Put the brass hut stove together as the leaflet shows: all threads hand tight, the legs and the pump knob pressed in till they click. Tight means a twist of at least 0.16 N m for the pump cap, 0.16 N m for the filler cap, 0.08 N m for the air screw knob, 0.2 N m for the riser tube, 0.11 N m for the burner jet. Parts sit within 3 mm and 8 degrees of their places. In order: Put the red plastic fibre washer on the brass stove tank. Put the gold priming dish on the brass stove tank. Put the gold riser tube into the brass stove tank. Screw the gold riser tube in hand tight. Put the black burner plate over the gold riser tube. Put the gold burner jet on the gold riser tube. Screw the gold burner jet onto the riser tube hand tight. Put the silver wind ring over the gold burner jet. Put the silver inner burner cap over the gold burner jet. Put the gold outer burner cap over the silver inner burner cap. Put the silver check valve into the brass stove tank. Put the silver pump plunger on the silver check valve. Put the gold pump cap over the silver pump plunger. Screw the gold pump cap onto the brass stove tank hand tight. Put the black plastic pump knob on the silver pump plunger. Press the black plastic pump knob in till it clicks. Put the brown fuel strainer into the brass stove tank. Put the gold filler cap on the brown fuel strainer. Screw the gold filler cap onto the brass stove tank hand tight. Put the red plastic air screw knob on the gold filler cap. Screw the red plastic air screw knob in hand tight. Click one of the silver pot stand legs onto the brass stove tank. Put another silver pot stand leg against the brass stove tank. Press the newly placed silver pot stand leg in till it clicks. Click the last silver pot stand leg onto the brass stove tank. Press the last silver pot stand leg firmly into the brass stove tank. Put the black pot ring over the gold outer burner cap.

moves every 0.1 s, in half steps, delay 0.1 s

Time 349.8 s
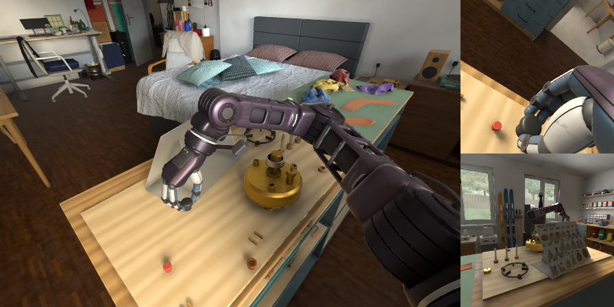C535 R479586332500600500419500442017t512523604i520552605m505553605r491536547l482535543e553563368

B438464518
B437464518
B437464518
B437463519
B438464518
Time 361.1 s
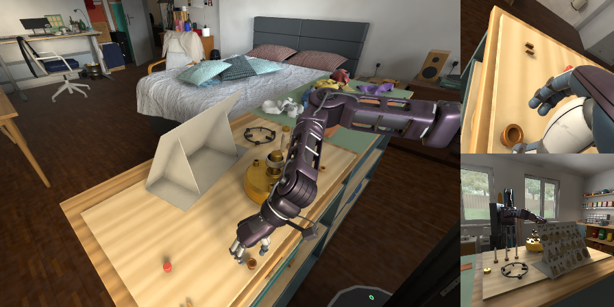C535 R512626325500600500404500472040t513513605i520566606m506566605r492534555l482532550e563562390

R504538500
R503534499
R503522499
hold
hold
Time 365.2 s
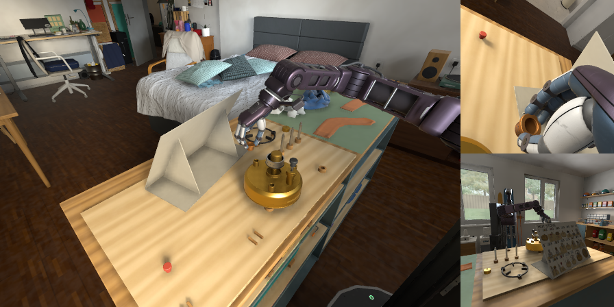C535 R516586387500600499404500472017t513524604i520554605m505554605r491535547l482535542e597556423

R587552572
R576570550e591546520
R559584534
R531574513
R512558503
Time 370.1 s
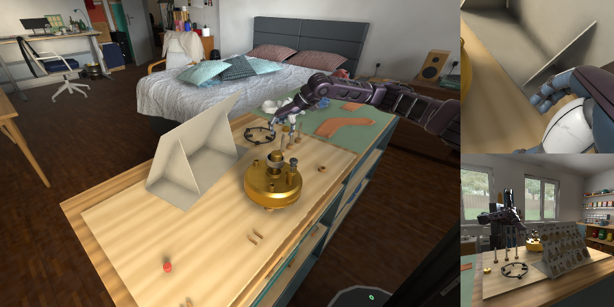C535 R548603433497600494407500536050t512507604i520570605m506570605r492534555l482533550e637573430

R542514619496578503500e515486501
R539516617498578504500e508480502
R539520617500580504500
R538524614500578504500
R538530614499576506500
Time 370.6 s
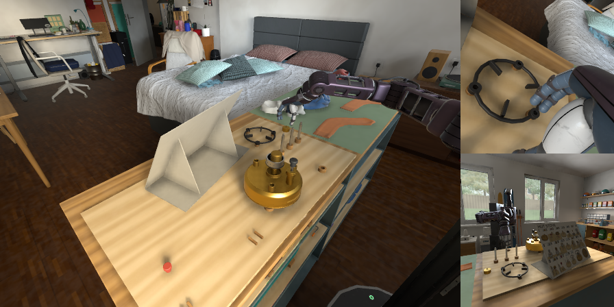C535 R559607465490599494453501588050t512507604i520570605m506570605r492534555l482533550e641569430

R540536613502576505500
R537546603503570504500
R528558587503560504500
R519560561503542504500
R511552532504522502500
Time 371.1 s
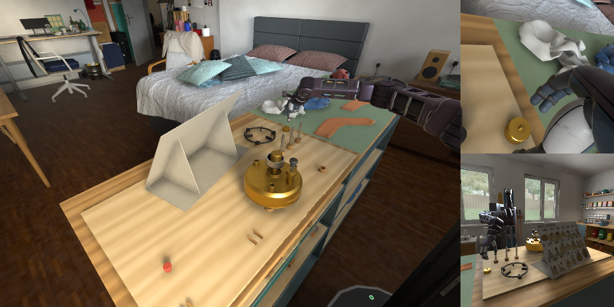C535 R568619493484599501515501599050t512507604i520570605m506570605r492534555l482533550e629568431

R505534509
R501514498
hold
hold
hold
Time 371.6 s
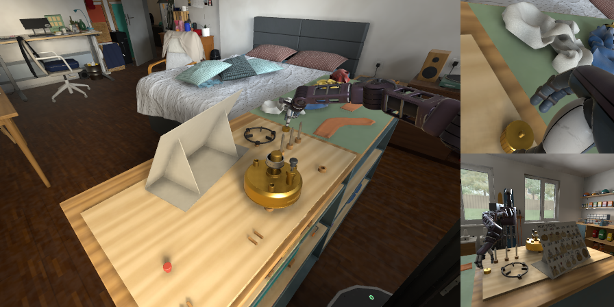C535 R570627498483598504524500597050t512507604i520570605m506570605r492534555l482533550e624568430

R501516498
R504532497e485512499
R502538496
R500536496
R500520496
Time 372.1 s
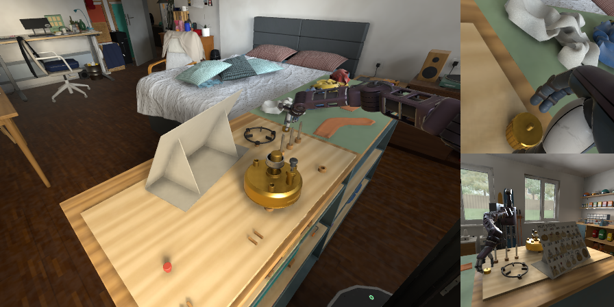C535 R570634498483598504524500597050t512507604i520570605m506570605r492534555l482533550e622570430

hold
R502498496
hold
hold
hold
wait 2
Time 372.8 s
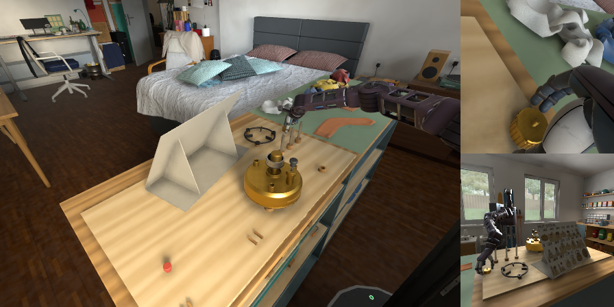C535 R570636498483598504524500597050t512507604i520570605m506570605r492534555l482533550e620570430

R503496495
hold
hold
hold
Rt501513500i500488500m500488500
hold
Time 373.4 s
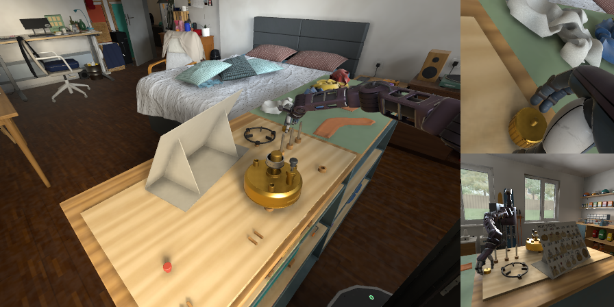C535 R570636498483598504524500597050t512508604i520570605m506570605r492534555l482533550e621570430

Rt500508500i500492500m500492500
Rt500504499i499499499m499499499
Rt501509498i499497499m499498499r500500498l500500498
Rt501514497i499494498m500495498l501500498
R500486496r500500497
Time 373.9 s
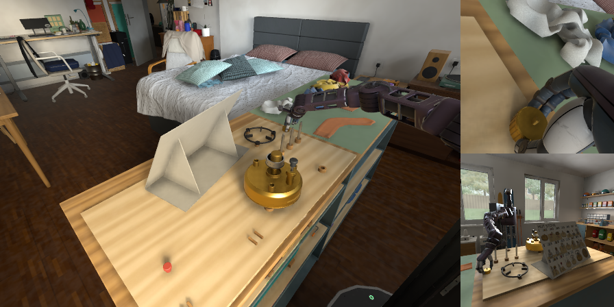C535 R570636498483598504524500597030t513518604i520562605m505561605r492534554l482533549e621570430

R500466496t501513497i499491498m500493498l501500498
R502438496i499492499r500500498
R500410496r500500498l500500498
R502394496r500500498l500500498
R502388496
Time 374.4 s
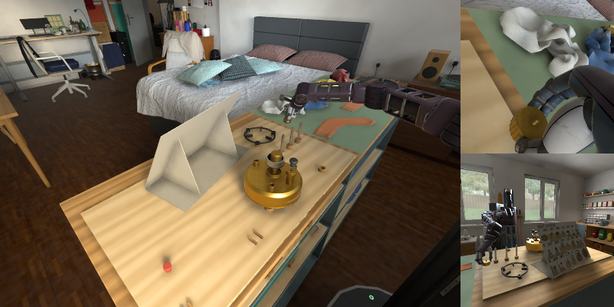C535 R570621498483598504524500597029t513519604i520561605m505560605r492533551l482533546e625568431

R502404496r500500498l500501498
R500430496e494478504
R497458496e493480501
R497480496r500501499l500501499
hold
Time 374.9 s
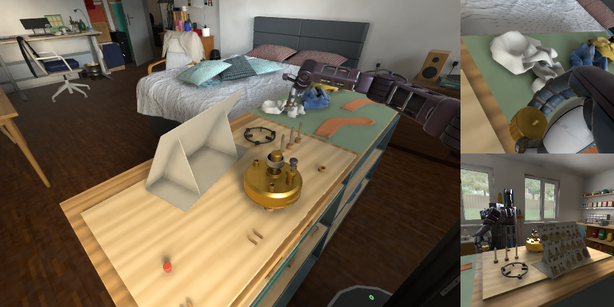C535 R570602497483598504524500597029t513519604i520561605m505560605r492533549l482534544e627563431

hold
hold
Rt500513497r500501499l500501499
R499500497
R497500496
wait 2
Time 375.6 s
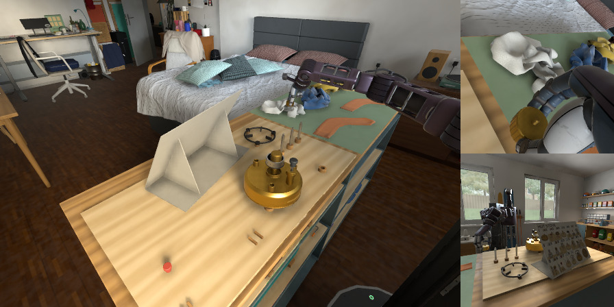C535 R570602497483598504524500597029t512519604i520561605m505560605r492535547l481535543e627563431

hold
B502502497
B509508487
B518517472
B528525457
B536532446
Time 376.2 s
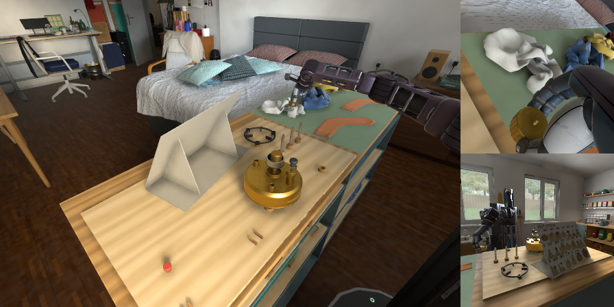C535 R575602498483598505528500596029t512519604i520561605m505560605r492535547l481536543e629563428

B542536437
R498500499500502500500 B547540429
B548541427
B549542426
B547540429
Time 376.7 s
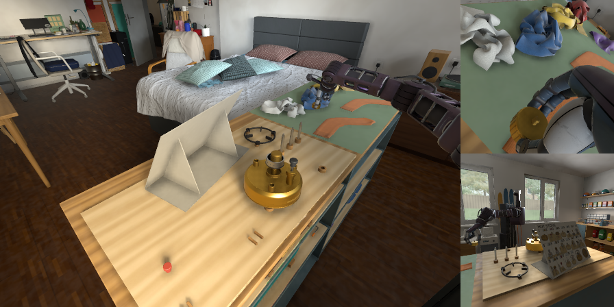C535 R601602488485598509551500586029t512519604i520561605m505560605r492535547l481536543e637563408

B542536437
B536532445
B528525457
Rt502513497r499501500 B519517469
B509508486
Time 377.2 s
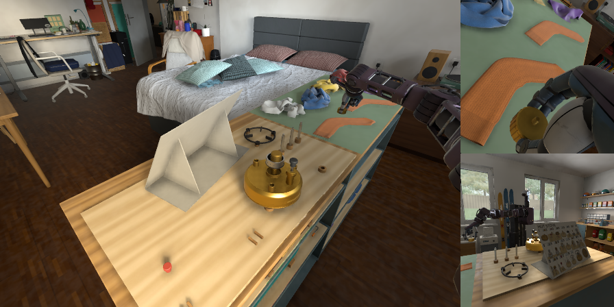C535 R623602474487598512568500573029t512519604i520561605m505560605r492535547l481536543e640563389

hold
hold
hold
hold
hold
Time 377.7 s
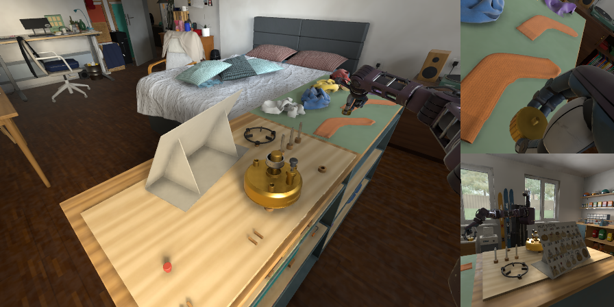C535 R626602473487598512570500571029t512519604i520561605m505560605r491536547l481536543e641563387

R498498496
hold
hold
hold
R483486485500484500500
R464476470500466500500e531486486
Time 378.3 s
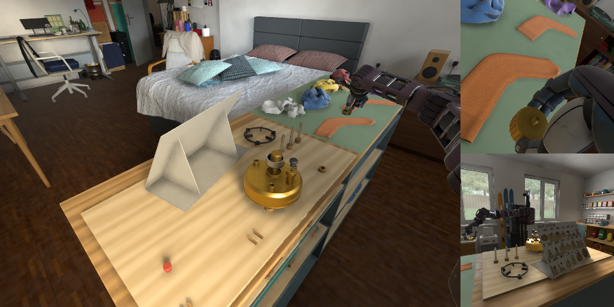C535 R625602472487598512569500572029t512519604i520561605m505560605r491536547l481536543e641563387

R440476452500442500500e546478477
R419480436500422500500e550486470
R405484427500408500500
R400490423500404500500
R398494423498402500500
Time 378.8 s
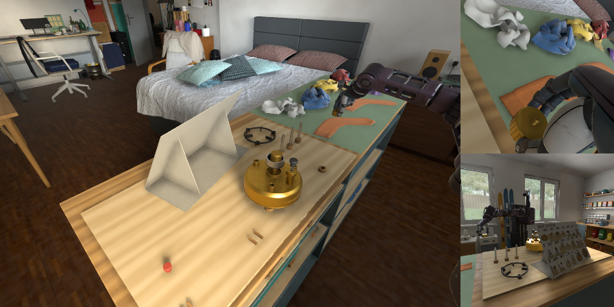C535 R606597458483599503513499599029t512519604i520561605m505560605r491536547l481536543e652560380

R398496423498400500500e500512500
R396498423498400502500e487518509
R394500421498400502500e473518518
R394502421498400502500e458512527
R396504421500400500500e444506534
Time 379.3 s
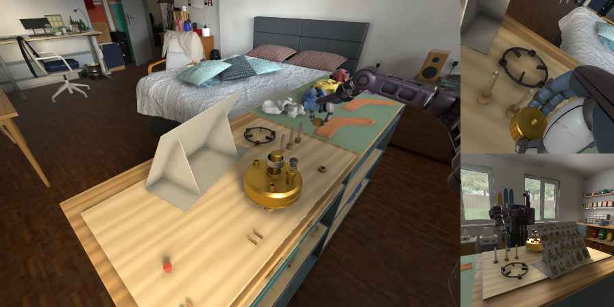C535 R580597437488599488430500571029t512519604i520561605m505560605r491536547l481536543e651563381

R396506421500402500500
R394508421498402500500
R394510421498402500500
R396516421498402502500
R400524423498406502500
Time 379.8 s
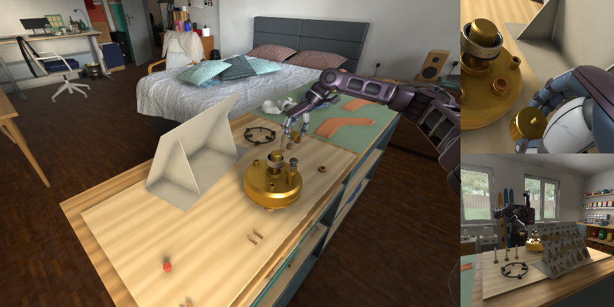C535 R553599417503599483401501489029t512519604i520561605m505560605r491536547l481536543e632562390

R413532430500418500500
R445540454500446500500
R476542478500476500500e460500501
R498526494e488500501
R502508498e498498500
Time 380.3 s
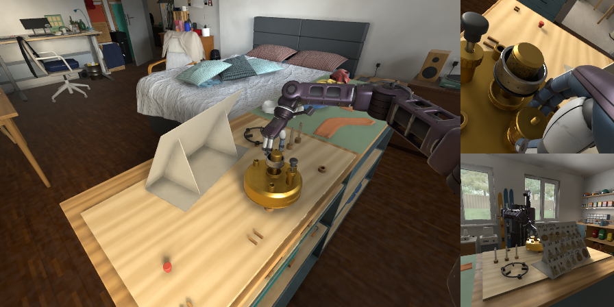C535 R538609405511598486419500442029t512519604i520561605m505560605r491536547l481536543e608560395

hold
hold
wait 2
R502498498
R504498498
R502498498
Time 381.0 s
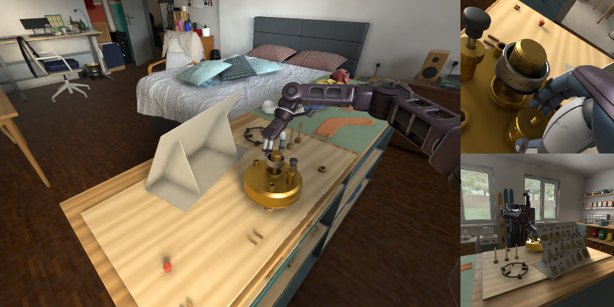C535 R538609405511598486418500442029t512519604i520561605m505560605r491536547l481536543e608560395

hold
hold
R500504498
R500510500
R500518500
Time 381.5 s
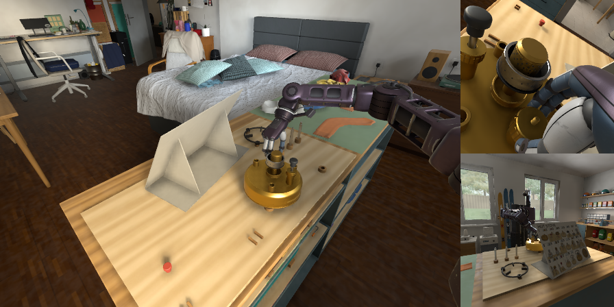C535 R538610405511598486418500442029t512519604i520561605m505560605r491536547l481536543e608560395

R500522498
R500518498
R500506498
hold
hold
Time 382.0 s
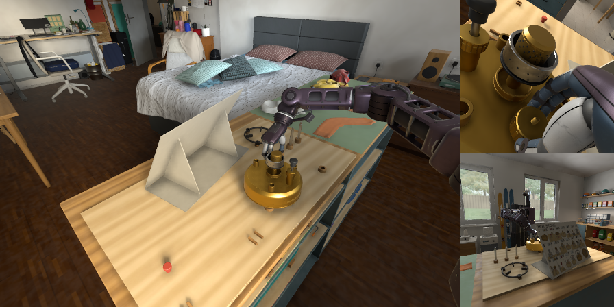C535 R538613405510598486418500442029t513519604i520561605m505560604r491536547l481536543e607561395

Rt500510498i500494498m500496499
Rt500503500i500498500m500499500
Rt500499500i500501500m500501500
Rt500497500i500503500m500503500
Rt500496500i500504500m500503500
Rt500497500
Rm500502500r500500501l500499502
Rt500499500r501497503
Rt500499500r500498505l501498504
